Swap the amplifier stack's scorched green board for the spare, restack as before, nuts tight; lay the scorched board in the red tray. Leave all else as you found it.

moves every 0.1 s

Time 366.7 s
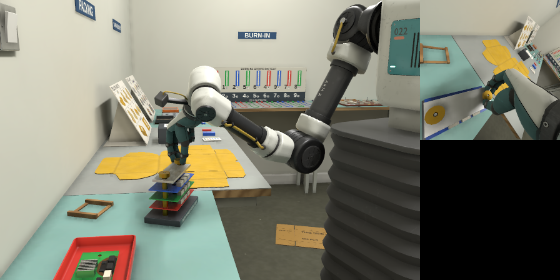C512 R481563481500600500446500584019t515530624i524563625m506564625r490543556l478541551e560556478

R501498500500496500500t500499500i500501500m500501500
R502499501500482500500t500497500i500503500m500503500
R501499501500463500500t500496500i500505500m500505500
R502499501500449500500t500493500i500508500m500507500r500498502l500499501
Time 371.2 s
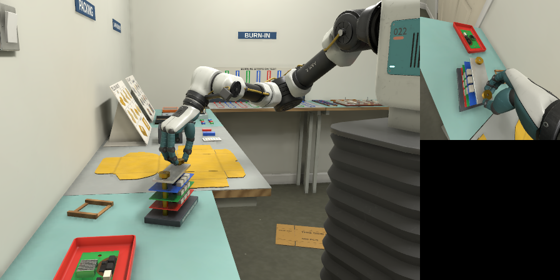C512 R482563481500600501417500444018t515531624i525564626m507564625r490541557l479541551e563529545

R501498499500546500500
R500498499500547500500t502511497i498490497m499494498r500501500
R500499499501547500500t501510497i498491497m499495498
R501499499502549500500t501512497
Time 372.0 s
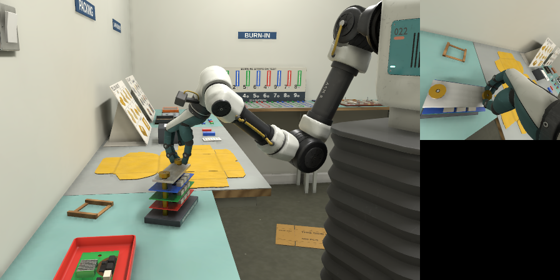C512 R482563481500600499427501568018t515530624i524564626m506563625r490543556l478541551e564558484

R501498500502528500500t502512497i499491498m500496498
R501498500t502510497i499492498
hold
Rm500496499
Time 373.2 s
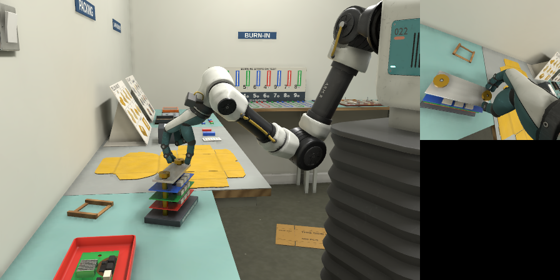C512 R481563481500600501407500536035t515522625i524572626m506572625r490542559l479540553e566558497

R501497499499449500500r500499505l500501504
R502498498499452500500r500499505l501500504
R502498498499453500500r500501503l501499504
R502499498499455499500r500500502
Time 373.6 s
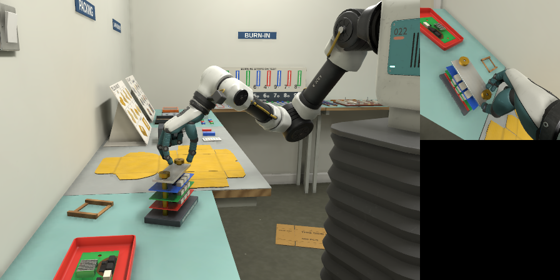C512 R482563482500600502404500471036t515521625i524572626m506572625r490540565l479539559e566543532

R501498498499455499500
R500498498499455499500
R499498498499455500500
R499498499499456500500
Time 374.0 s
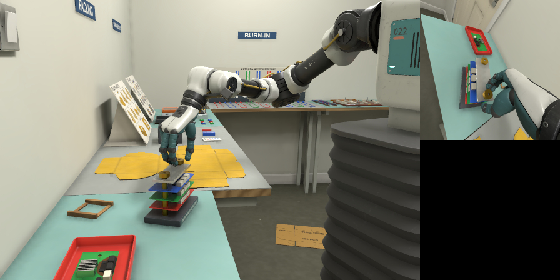C512 R482563481500600502438502422036t515521625i524572626m506572625r490540566l479539559e559522548

R498498499499457500500
R499498500499453499500
R500498498499449499500
R500498498499445499500
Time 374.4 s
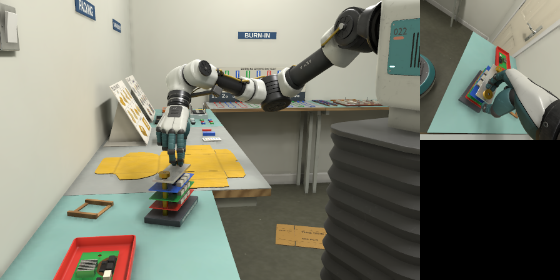C512 R482563482500600501494501400036t515521625i524572626m506572625r490540566l479539559e551527539

R500498498500445500500
R501498498500460500500
R501498499501479500500
hold
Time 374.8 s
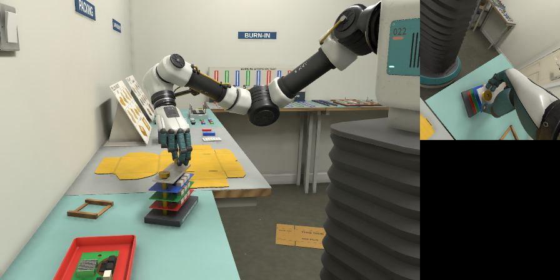C512 R481563481500600500546500411036t515521625i524572626m506572625r490540566l479539559e541533521

R502498501
R502498500500501500500
hold
hold
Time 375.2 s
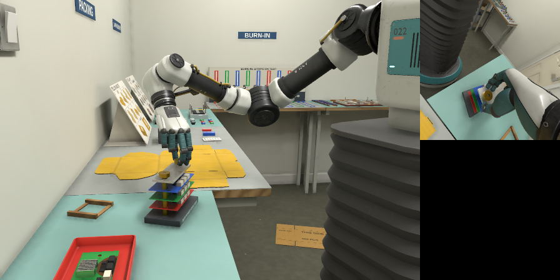C512 R481563481500600500547500411036t515521625i524572626m506572625r490540566l479539559e541533521

Rt500510500i500493499m500491500
Rt500512500m500488500
Rt500505500i500494500m500495500
Ri500496500
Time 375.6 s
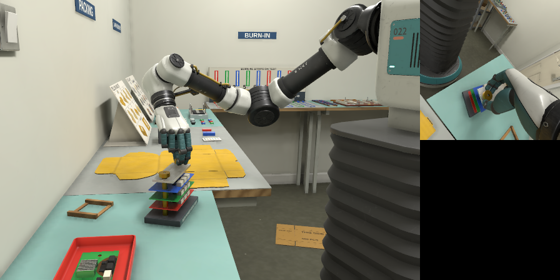C512 R481563481500600500546500411022t515529625i524566625m506565626r490540566l479539559e541533521

Ri500495500
Rt501505499i500499500m500497499
Rt501510497i499497499m500494498r500500499l500500499
Rt502515496i499495498m500492498r500500497l501500497
R501498500500508500500i499494498m500493498
R501499500501527500500t501510497i499495498m500495498r500500497l501500497
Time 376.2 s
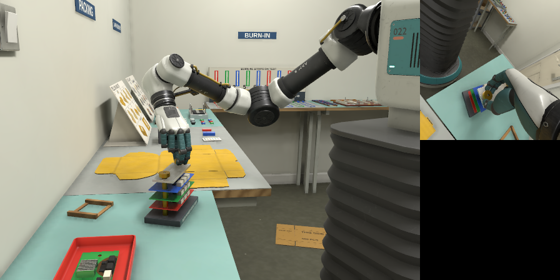C512 R481563481500600500544500410019t515530624i524564625m506564626r490540563l479539557e541533522

R502499501501545501500r500500497l501500497
R502498501500553501500m499495498
R502498501500554501500t501512497i499494499m499493498r500500497l500500498
R501499500500549500500t502512497i499492498m500491497l500500498
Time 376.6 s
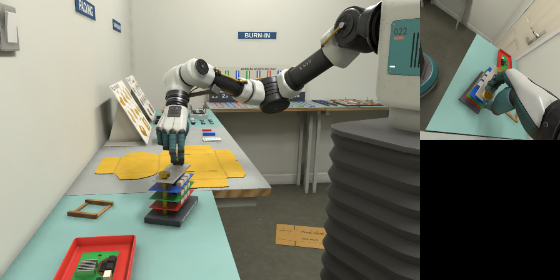C512 R482563481500600501483501402019t514531624i524566625m506565626r490540560l479539554e553525541

R501499499500547501500t502512497r500501497l500501498
R501499499499545501500
R501498499500545501500l500501499
R501499499500545501500r499501499l500501499
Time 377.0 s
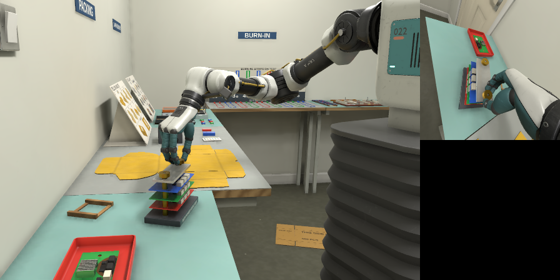C512 R482563481500600500430501429019t515531624i524565625m507565626r491541557l479540552e560522548

R501499499500546501500
R500498499500547501500t501509498i499494499m499494498r500501499l500501499
R500498499501547500500r500501499
R500499499501547500500r500502499
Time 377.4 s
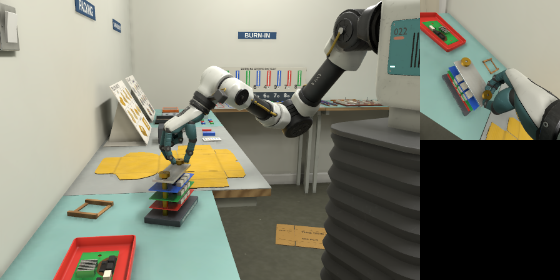C512 R482563481500600499402500482019t515530624i524565626m506564625r490542556l478541551e567547527

R500499500501548500500t501511497i499494498
R500499500501551500500t501513496m500494498
R500499500502555500500t501515496i499493498
R500499499502557499500
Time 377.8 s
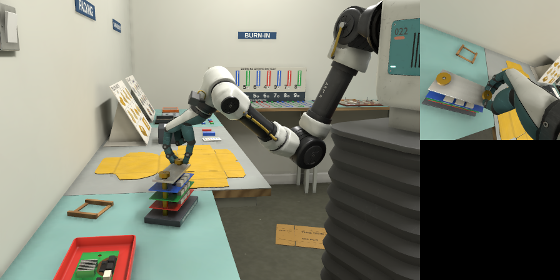C512 R482563481500600499413500549019t515530624i524564625m506563625r490543556l478541551e566559492

R500498499502552500500
R500498500501534500500t501514496m500494497
hold
R501498501t502512496i499494498
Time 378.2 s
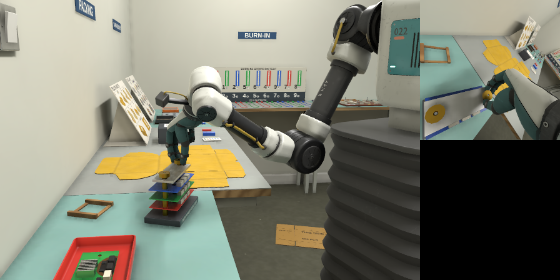C512 R482563481500600500446500584019t514530624i524564625m506564625r490543556l478541551e561557478

R501498501501500500500t503511497i499496498m500495498
Rt503510498i499496499
R501498500t502510498m500496499
R501498500500499500500t500505499i500498500m500498500
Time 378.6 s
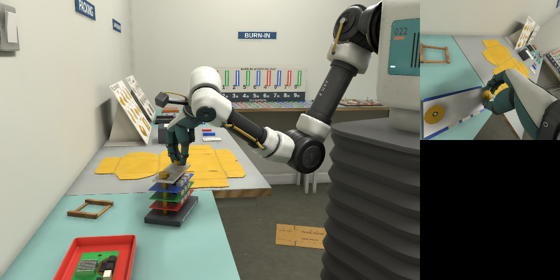C512 R482563481500600501446500584019t515529625i524564625m507563625r490543556l478541551e560557478

R501498500500497500500t499500500i500500499m500500499
R501499500500484500500t500498500i500502500m500502500
R501499500500465500500t500496500i500504500m500504500
R501498500500449500500t500493499i500507500m500508500r500498502l500499501
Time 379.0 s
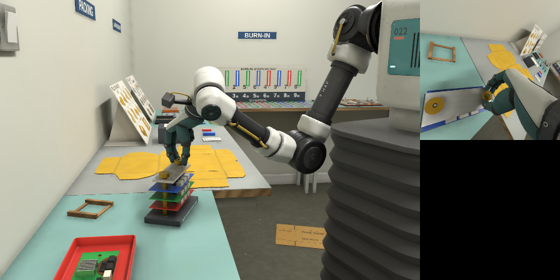C512 R481563481501600501430500571024t514527625i524566625m507566625r490543556l478541551e563558483

R502498501500444501500i500505500m500506500r500499504l500499503
R501498500499445501500t500497500r500497504l501498506
R501498499499448500500r500499506
R501497498500451500500r500500504l500500503
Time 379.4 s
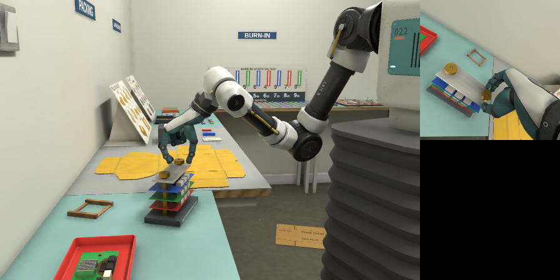C512 R481563482500600501400500507035t514521624i524571625m507571625r490540561l479539556e567555512

R502498498499454499500t501500500r500500504l500500503
R502499498499454499500l500500502
R502498498499454499500r500500502
R501498498499455500500l500500501
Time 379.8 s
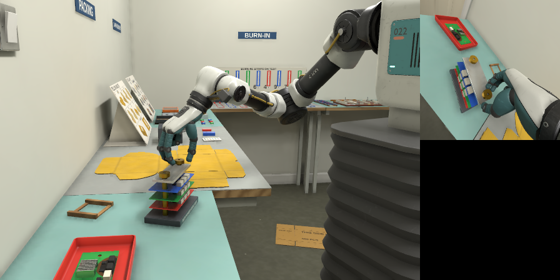C512 R482563481500600502415501448035t515522624i524571625m507572625r490540565l478539559e564532543

R499498499499455500500r500500501
R499499499499456499500
R498498499499457499500
R499498499499455499500
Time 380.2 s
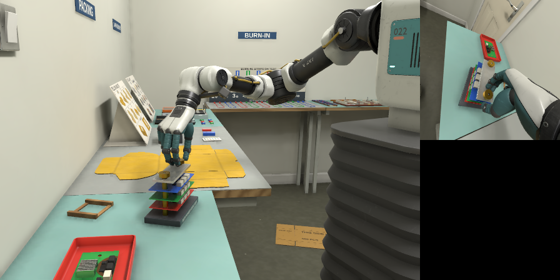C512 R482563482500600502458502409035t515521624i524571625m507572625r490540566l478539559e557522547

R499498499499450500500
R500498498499446500500
R500498498500443500500
R501498498500454500500
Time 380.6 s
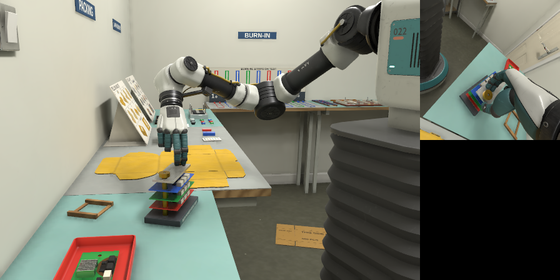C512 R481563481500600500525500403035t515521624i524571625m507572625r490540566l478539559e545531529

R501498498500474499500
R502498500501492499500
R502498501501499500500
hold
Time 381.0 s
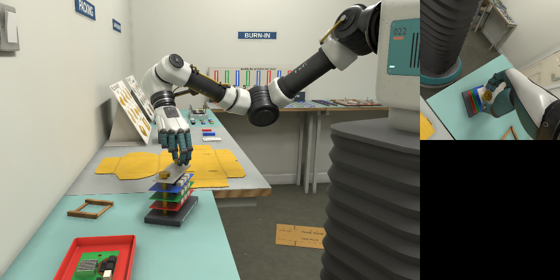C512 R481563481500600500547500412035t515521624i524571625m507572625r490540566l478539559e541533521

hold
Rt500506500i500495500m500494500
Rt500503500i500498500m500499500
Rt501513497i499495499m499495498r500500498l501500499
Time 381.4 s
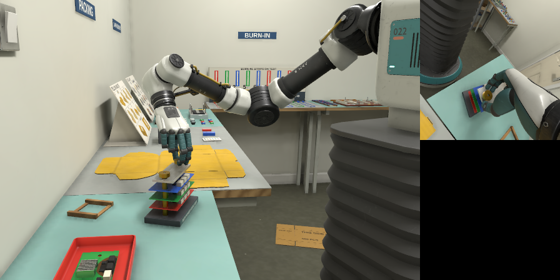C512 R481563481500600500547500412028t515525624i524568625m507568625r490540566l478539559e541533521

Rt500504500i500496500m500495500r499500500l501500500
Rm500496501r500500501
Rt499496501i500497501m500500501r500500501
Ri500496500m500502500
Rt500505499i500498499m500497499
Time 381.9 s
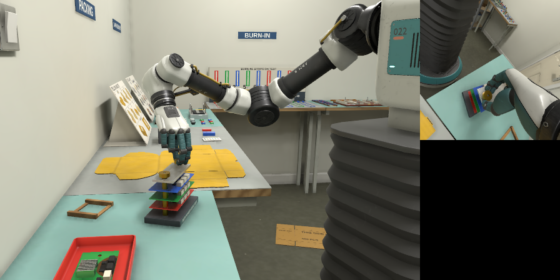C512 R481563481500600500547500412024t515526625i524564626m506566625r490540566l479539559e541533521

Rt501518495i499493497m500491497r500500498l500500498
Rt503528490i498488496m499486495r500500497l500500497
R501498500500504500500t502522493i498489497m499489496r500500497
R501499500501522500500t502520494i498490497r500500497l501500497
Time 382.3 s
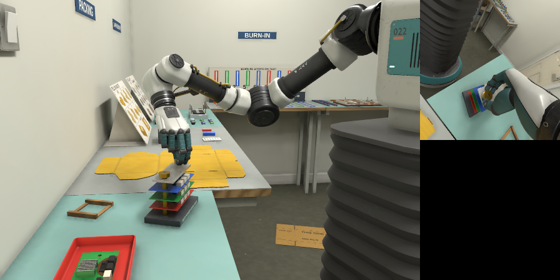C512 R481563481500600500546500411018t515530624i524563625m506564625r490540563l479539557e541533521

R501499500501541501500m500490496r500500497
R501499501500552501500t502521493i498489497m500489496r500500497l501501498
R501499501500553501500t502525490i498487495m500487494r500500497l500500498
R501499500500550500500t502528489i498485495m499485494l500500498
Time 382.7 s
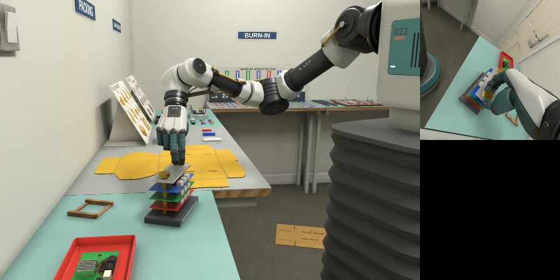C512 R482563481500600501488501401018t515531624i524564625m506564625r490540560l479540554e552526540

R501499500500548501500t502527489m499484493r500501497l500500498
R500499500500546501500l500501498
R500499500500545501500
R500499499500546501500
